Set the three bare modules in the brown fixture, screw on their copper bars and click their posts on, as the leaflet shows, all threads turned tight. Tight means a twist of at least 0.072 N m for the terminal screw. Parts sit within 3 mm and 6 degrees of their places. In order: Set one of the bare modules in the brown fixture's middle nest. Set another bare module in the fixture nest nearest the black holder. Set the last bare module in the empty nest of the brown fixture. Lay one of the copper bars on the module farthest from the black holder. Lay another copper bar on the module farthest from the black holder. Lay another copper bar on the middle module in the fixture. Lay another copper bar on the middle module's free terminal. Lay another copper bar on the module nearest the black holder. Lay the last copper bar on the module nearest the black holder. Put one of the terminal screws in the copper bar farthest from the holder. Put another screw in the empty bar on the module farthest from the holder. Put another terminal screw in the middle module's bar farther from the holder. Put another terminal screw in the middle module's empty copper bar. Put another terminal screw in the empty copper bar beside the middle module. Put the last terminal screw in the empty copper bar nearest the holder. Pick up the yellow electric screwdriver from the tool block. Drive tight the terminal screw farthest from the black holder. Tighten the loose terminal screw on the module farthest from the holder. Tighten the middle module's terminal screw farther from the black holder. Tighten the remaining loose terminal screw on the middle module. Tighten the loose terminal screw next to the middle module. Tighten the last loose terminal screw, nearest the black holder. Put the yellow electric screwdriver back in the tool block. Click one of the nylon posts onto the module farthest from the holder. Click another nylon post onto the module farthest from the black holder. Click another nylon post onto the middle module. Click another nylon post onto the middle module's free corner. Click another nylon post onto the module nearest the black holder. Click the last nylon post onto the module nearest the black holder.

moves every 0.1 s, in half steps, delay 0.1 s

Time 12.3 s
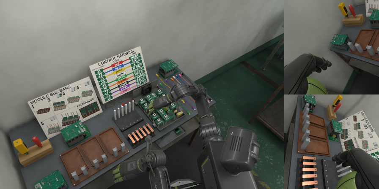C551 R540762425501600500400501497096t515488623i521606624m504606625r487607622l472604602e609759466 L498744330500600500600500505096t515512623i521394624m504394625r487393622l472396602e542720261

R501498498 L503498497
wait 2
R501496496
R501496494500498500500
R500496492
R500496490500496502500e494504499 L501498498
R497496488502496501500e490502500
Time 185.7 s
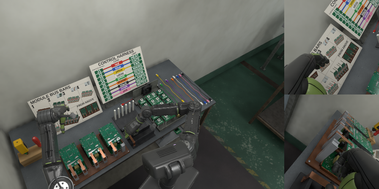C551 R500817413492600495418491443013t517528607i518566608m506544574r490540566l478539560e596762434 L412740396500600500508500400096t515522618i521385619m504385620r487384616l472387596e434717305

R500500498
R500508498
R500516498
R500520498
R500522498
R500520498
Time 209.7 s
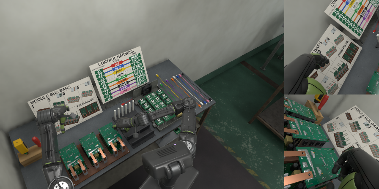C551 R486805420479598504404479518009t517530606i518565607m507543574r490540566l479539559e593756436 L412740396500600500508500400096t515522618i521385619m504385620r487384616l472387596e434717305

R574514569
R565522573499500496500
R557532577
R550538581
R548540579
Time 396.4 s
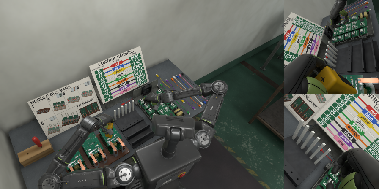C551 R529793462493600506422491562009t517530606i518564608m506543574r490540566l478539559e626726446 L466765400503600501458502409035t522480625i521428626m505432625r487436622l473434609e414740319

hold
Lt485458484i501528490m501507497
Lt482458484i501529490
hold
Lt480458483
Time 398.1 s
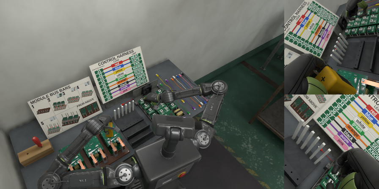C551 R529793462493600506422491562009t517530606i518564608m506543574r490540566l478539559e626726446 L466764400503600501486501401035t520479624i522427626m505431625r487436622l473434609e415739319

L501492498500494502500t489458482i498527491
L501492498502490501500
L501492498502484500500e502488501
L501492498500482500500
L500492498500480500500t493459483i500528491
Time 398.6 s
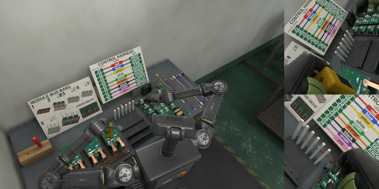C551 R529793462493600506422491562009t517530606i518564608m506543574r490540566l478539559e626726446 L466764400502600502501502400035t513479624i521427626m505429625r487436622l473434609e415737320

L500492498500480500500
L501492498500480500500
L501492498500480502500t497460484i498526491m500516495
L501492498500480502500
L501492498498480500500
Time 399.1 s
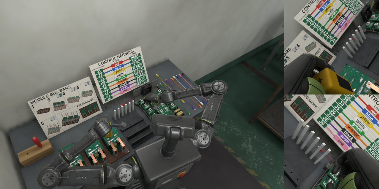C551 R529793462493600506422491562009t517530606i518564608m506543574r490540566l478539559e626726446 L466764400502600503520502402035t507478624i523429626m506427626r487436622l473434609e415734323

L501492498498482500500t503461485i497524492
L501492498498486500500t506461485m499517494
L501492498500490500500t510461485r500499500
hold
Lt513460485i498524492
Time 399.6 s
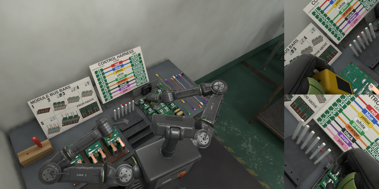C551 R529793462493600506422491562009t517530606i518564608m506543574r490540566l478539559e626726446 L466764400502600504534503406034t503478623i522430625m506427626r487436622l473434609e415731327

hold
L501498498498500500500
Lt513460485r500501500
L501494498
L504484499500502502500t514459484
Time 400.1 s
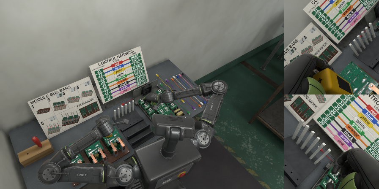C551 R529793462493600506422491562009t517530606i518564608m506543574r490540566l478539559e626726446 L466764400502600502534501406035t507479624i522430626m506427625r487436622l473434609e415731327

L506474501500506502500
L511476504500514500500
L516482506500526498500
L521488509501534498500t509458484i498526491m499515495e501502494
L521490509502536500500
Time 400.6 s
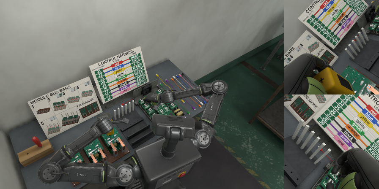C551 R529793462493600506422491562009t517530606i518564608m506543574r490540566l478539559e626726446 L469759402503600502517502401035t513479624i522429626m506429625r487436622l473434609e415730328

L523490509502536500500
L523490511501538498500
L523492511501538498500
L523492511501536498500
L523492511502536500500
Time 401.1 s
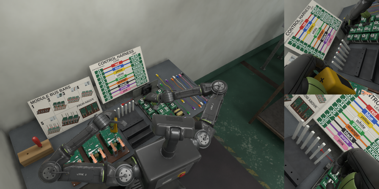C551 R529793462493600506422491562009t517530606i518564608m506543574r490540566l478539559e626726446 L474758405504600502485503401035t516480625i521429626m505430625r487436622l473434609e415731329

L523492511502536500500
L518492508501530498500
L514496505501524498500
L509502502502514500500
L506508501500506500500
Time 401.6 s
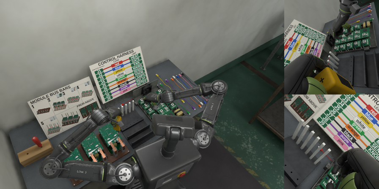C551 R529793462493600506422491562009t517530606i518564608m506543574r490540566l478539559e626726446 L479757407505600502459504409035t516480625i521429626m505430625r487436622l473434609e415733333

L504506499
hold
hold
hold
L498496499
L496496501498500500500
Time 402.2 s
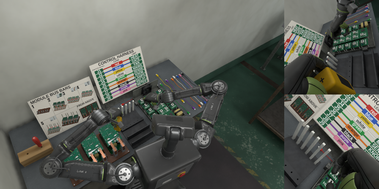C551 R529793462493600506422491562009t517530606i518564608m506543574r490540566l478539559e626726446 L479759408505600502457504410035t516480625i521429626m505430625r487436622l473434609e415733333

L497498503496500501500
L499502502
hold
L501496498500500502500
hold
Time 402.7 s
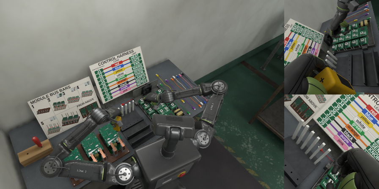C551 R529793462493600506422491562009t517530606i518564608m506543574r490540566l478539559e626726446 L478760408505600500457502410035t516480625i521429626m505430625r487436622l473434609e415734334

hold
L501504498
L501510496
L501512496
L501508498e501498496
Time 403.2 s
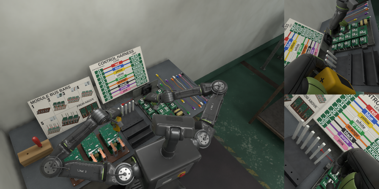C551 R529793462493600506422491562009t517530606i518564608m506543574r490540566l478539559e626726446 L478761408504600500457502410035t516480625i521429626m505430625r487436622l473434609e414734334

L502504500
L501502498
L501504498
L501504498
L501504498
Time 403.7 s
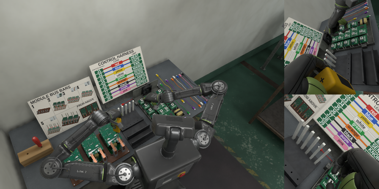C551 R529793462493600506422491562009t517530606i518564608m506543574r490540566l478539559e626726446 L478763408504600500457502410035t516480625i521429626m505430625r487436622l473434609e414734333

L501506498
L501510498
L500512498
L500512498
hold
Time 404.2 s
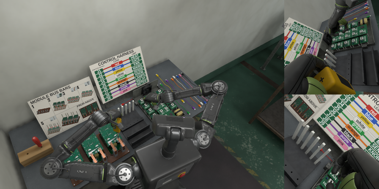C551 R529793462493600506422491562009t517530606i518564608m506543574r490540566l478539559e626726446 L478764408504600501458503410035t516480625i521429626m505430625r487436622l473434609e414735333

Lt504458483
hold
hold
L501512498
hold
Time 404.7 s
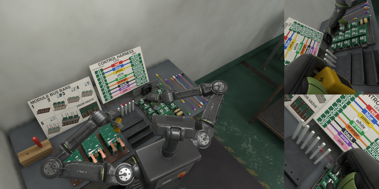C551 R529793462493600506422491562009t517530606i518564608m506543574r490540566l478539559e626726446 L478764408504600501458503409035t516480624i521428626m505430625r487436622l473434609e414735333

hold
L499512496
hold
hold
hold
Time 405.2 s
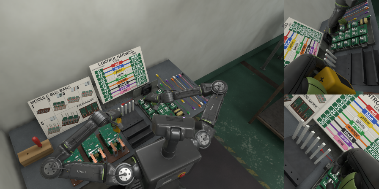C551 R529793462493600506422491562009t517530606i518564608m506543574r490540566l478539559e626726446 L478764408504600501458503409035t516480624i521428626m505430625r487436622l473434609e414735333

L501512498
hold
Lt503458484
L499512496
hold
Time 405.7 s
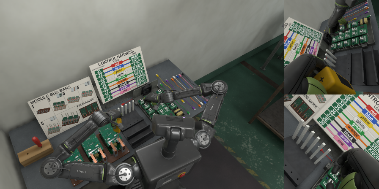C551 R529793462493600506422491562009t517530606i518564608m506543574r490540566l478539559e626726446 L478764408504600501458503409035t516480624i521428626m505430625r487436622l473434609e414735333

hold
hold
hold
L501512498
hold
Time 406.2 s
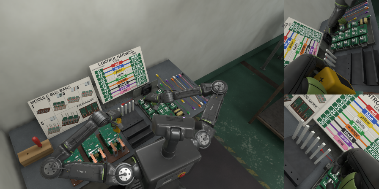C551 R529793462493600506422491562009t517530606i518564608m506543574r490540566l478539559e626726446 L478764408504600501458503409035t515479624i521428626m505430625r487436622l473434609e414735333

hold
L499512496
hold
hold
hold
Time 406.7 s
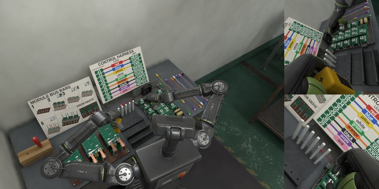C551 R529793462493600506422491562009t517530606i518564608m506543574r490540566l478539559e626726446 L478765408504600501458502409035t515479624i521428626m505430625r487436622l473434609e414735333

hold
hold
hold
L501512496
Lt500458484m500513496
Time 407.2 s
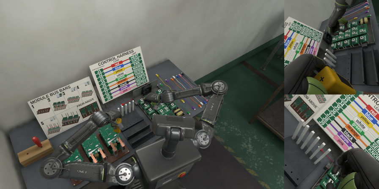C551 R529793462493600506422491562009t517530606i518564608m506543574r490540566l478539559e626726446 L478765408504600501458503409035t518479624i520428626m505430625r487436622l473434609e414735333

hold
Lt496458483i501528490m500511496
hold
Lt487458483i502530489m501508497
hold
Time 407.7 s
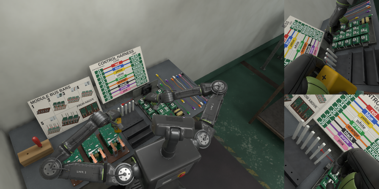C551 R529793462493600506422491562009t517530606i518564608m506543574r490540566l478539559e626726446 L478765408505600501460503409033t529479624i520427626m504434623r487436622l473434609e414735333

Lt484458483i501528491
hold
Lt482458483i501527492
Li501528491
hold
L503510497
L503508497498504500500
L503506497498500500500
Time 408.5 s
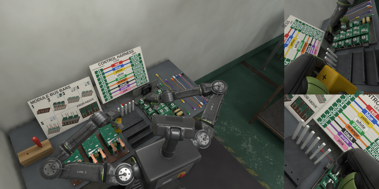C551 R529793462493600506422491562009t517530606i518564608m506543574r490540566l478539559e626726446 L478765408505600501460503408033t528479624i521427626m504434624r487436622l473434609e414735333

L503502497498492500500
L503498497500484500500
L503496497500482500500
L501492498500484502500
L501492498500488502500t486458482
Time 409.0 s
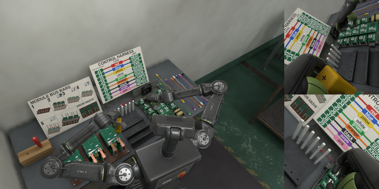C551 R529793462493600506422491562009t517530606i518564608m506543574r490540566l478539559e626726446 L478765408505600501474502403035t523479625i522427626m505432624r487436622l473434609e415733333

L502490500500492500500
L501492498500494500500
L501492498502494500500
L501492498502492500500
L501492498500488500500
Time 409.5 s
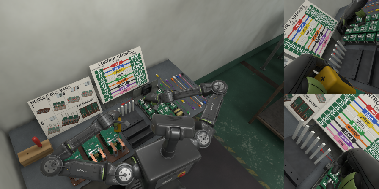C551 R529793462493600506422491562009t517530606i518564608m506543574r490540566l478539559e626726446 L478764408504600502488502401035t517479624i523427626m505430625r487436622l473434609e415731335

L501492498500484500500
L501492498500482500500t492459483i497527492m501514496
L500492498500482500500e506482507
L500492498500482500500
L501492498500482500500
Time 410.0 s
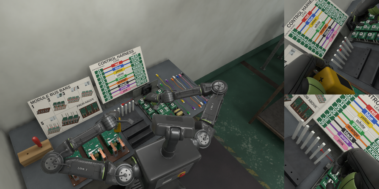C551 R529793462493600506422491562009t517530606i518564608m506543574r490540566l478539559e626726446 L478764408504600503507502400035t510478624i522428626m506427626r487436622l473434609e416727337

L501494498500482502500
L501494496500482502500t502461484i499526491m500517494r500499500
L501494496498482500500t505461485
L501494496498486500500
L501494498498492500500t508461485i497524492m498517494r500501500
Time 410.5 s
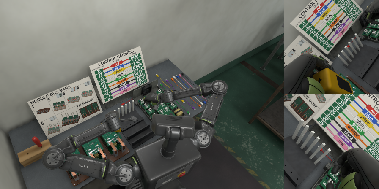C551 R529793462493600506422491562009t517530606i518564608m506543574r490540566l478539559e626726446 L478764408503600504524503403034t505478623i524429626m507427626r487435622l473434609e418724341

Lt509461485
Lt511461485m498518494
hold
Lt513461485
L500494498
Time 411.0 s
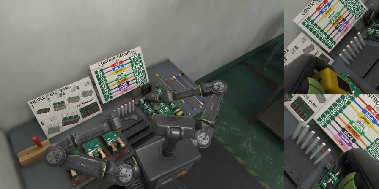C551 R529793462493600506422491562009t517530606i518564608m506543574r490540566l478539559e626726446 L478764408503600503527502404034t505478623i523430626m506427626r487436622l473434609e418723342

L501484498t514460485
L501474498500504500500
L501470498500516502500t512459484i497525491
L501470498500526502500
L503472497499532502500
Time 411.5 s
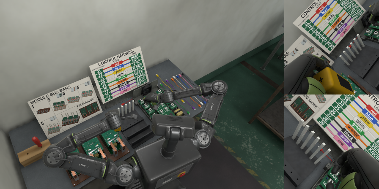C551 R529793462493600506422491562009t517530606i518564608m506543574r490540566l478539559e626726446 L478760408503600503522502403035t511479624i523429626m505428626r487436622l473434609e418723341

L503474497498536500500
L504476499500536500500t509458483e494510483
L502476500500536502500e494508485
L499476496499536502500e496510491
L495476495499538502500e493514489
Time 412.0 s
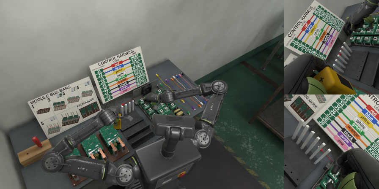C551 R529793462493600506422491562009t517530606i518564608m506543574r490540566l478539559e626726446 L479753408502600501490502401035t516479625i522428626m505429625r487436622l473434609e417725337

L482474494500538502500
L465476490500532502500i498527490m500514494
L434486483
L408494477498500500500
L397498473498490500500
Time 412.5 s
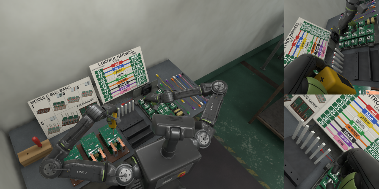C551 R529793462493600506422491562009t517530606i518564608m506543574r490540566l478539559e626726446 L470749406500600501462501407035t517480625i521428626m505430625r487436622l473434609e415731331

L395498474500486500500
L397500473500484500500t503458483i499527491m500513495
L397500475500484502500
L397500475500486502500
L400498477500486502500
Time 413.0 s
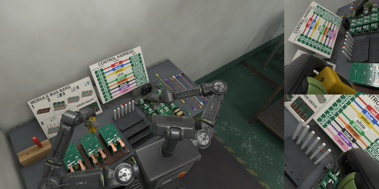C551 R529793462493600506422491562009t517530606i518564608m506543574r490540566l478539559e626726446 L438750398500600500475500403035t517480625i521428626m505430625r487436622l473434609e415742313

L399498475498484500500
L399498475500484500500
L400498477500486502500t502458483
L400498477500486502500
L397498475499486502500
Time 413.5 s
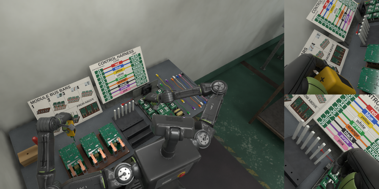C551 R529793462493600506422491562009t517530606i518564608m506543574r490540566l478539559e626726446 L410751392501600500489500401035t517480625i521428626m505430625r487436622l473434609e417745308

L400498477500486502500
L402498478500484502500
L400498477500484502500e497488515
L399500481500480502500e496482519
L398500487500474502500
